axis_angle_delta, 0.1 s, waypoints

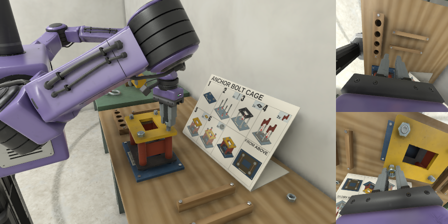R 452 -78 184, 0 0 -100, -37 93 0, 23. L 460 306 212, 0 0 -100, 100 -9 0, 20. Base. Camera 145 -677 538, 41 80 -43, 89 -46 -1

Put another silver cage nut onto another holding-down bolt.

right position: 0.1 -0.2 -0.7; gripper: 0.0
left position: 0.0 0.0 0.0; rotation: 0.19 -0.17 0.97 0.5
base: 0.0 0.0 0.0
